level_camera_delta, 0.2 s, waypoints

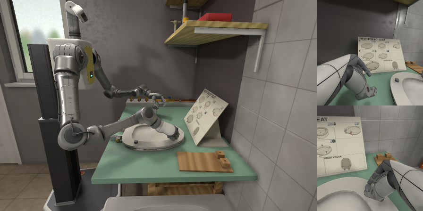R 95 447 829, 27 82 51, 88 0 -47, 7, tips 16 34 135, 17 66 136, 7 49 69, -11 46 61. L 24 380 1197, 27 71 -65, -96 27 -10, 21, tips 14 -26 134, 16 -77 135, 7 -47 80, -11 -43 71. Base. Camera 1281, 1 30 95, 100 -2 0

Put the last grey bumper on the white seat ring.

R500504500500500500493t501509497i501490497m500500500r500500500 L500500500t500501500i500500500m500500500r500500499 B500500500
